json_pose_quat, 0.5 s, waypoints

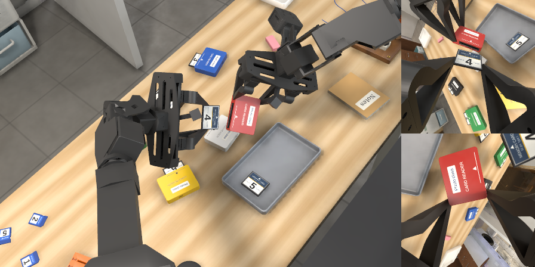R 422 -59 126, 55 25 -80, 52 65 56, 54. L 444 49 158, -4 -73 -69, -40 64 -66, 42. Camera 81 352 790, 44 -36 -82, -74 -66 -11
{"right": {"position": [0.422, -0.059, 0.126], "rotation": [0.222, 0.352, 0.880, 0.228], "gripper": 0.054}, "left": {"position": [0.444, 0.049, 0.158], "rotation": [0.097, 0.180, -0.900, 0.384], "gripper": 0.042}}

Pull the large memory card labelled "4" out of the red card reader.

{"right": {"position": [0.434, -0.093, 0.105], "rotation": [0.120, 0.582, 0.767, 0.244], "gripper": 0.045}, "left": {"position": [0.445, 0.049, 0.159], "gripper": 0.032}}
